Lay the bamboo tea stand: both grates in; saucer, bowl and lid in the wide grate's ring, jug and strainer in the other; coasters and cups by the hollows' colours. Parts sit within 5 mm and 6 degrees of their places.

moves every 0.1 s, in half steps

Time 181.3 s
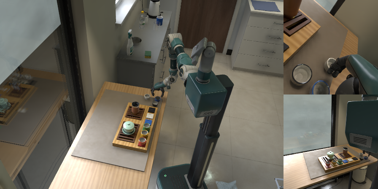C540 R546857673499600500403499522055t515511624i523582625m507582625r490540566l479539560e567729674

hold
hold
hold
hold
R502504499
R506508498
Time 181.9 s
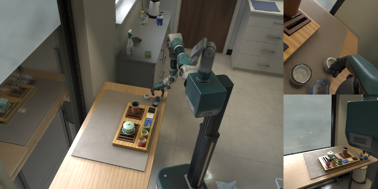C540 R546857673499600500403499522055t515511624i523582625m507582625r490540566l479539560e568729674

R506516498
R506524498
R504532499
R501534498
R499530498e499532502
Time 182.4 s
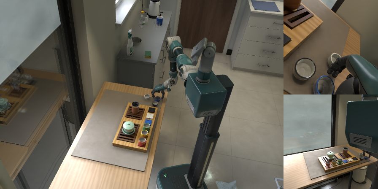C540 R547864674499600500403499522055t515511624i523582625m507582625r490540566l479539560e566736675

R499522498e503524503
R499510498502500499500
hold
hold
hold
Rt500503500i500497500m500497500
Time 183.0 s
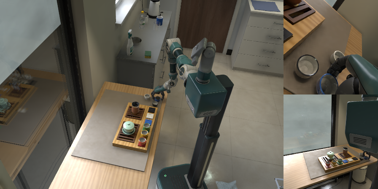C540 R547867674499600501403499523055t515511624i523582625m507582625r490540566l479539560e566739675

Rt500509500i500492500m500492500
Rt500503500i500499500m500499500
Rt500512499i500495500m499495499r500500498l500500499
Rt501520496i499491499m499491498r500500497l501500497
Rt502529492i499485497m499486496
